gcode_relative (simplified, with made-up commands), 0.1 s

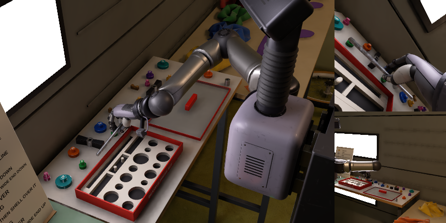R 505 -62 65, 30 0 -95, 95 2 30, 6, tips 13 30 105, 20 48 106, 6 49 105, -9 35 50. Base. Camera -88 762 914, 36 -70 -61, -89 -46 0

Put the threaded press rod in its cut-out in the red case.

G91 G1 X-8.4 Y15.7 Z-1.4 A0.0 B-1.1 C-0.2 S0.0
